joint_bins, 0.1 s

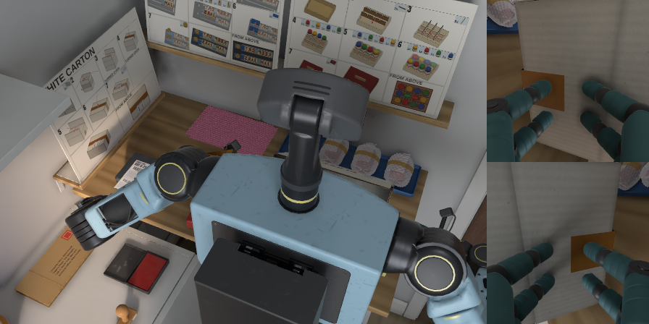R joints -34 42 9 121 116 -61 44, 332 -160 993, 25 94 -24, 68 -35 -65, 29, tips 18 -22 131, 19 23 131, -19 23 131, -19 -22 131. L joints -35 45 8 121 119 -58 42, 332 160 993, 25 -94 -24, -68 -35 65, 29, tips 19 21 131, 19 -24 131, -19 -24 131, -19 21 131. Torso joints 788. Base. Camera -452 -136 1993, 61 29 -74, 42 -91 -1

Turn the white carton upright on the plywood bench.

133 137 120 125 130 129 149 83 128 128 128 128 128 128 128 128 128 128 127 128 135 138 120 124 129 126 150 83 127 129 127 128 128 128 128 128 128 128 128 128 128 128 128 128
